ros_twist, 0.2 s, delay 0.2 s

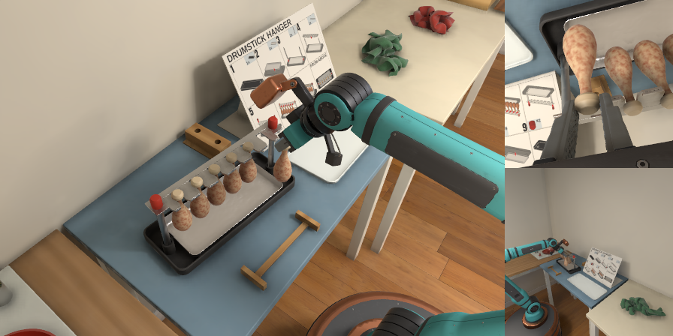R 486 20 209, 56 1 -83, -2 100 0, 24. Camera 55 539 838, 49 -47 -73, -69 -72 0

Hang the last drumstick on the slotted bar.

twist: {linear: {x: 0.092, y: 0.000, z: -0.008}, angular: {x: 0.00, y: 0.00, z: 0.00}}
gripper: {position: 0.022}
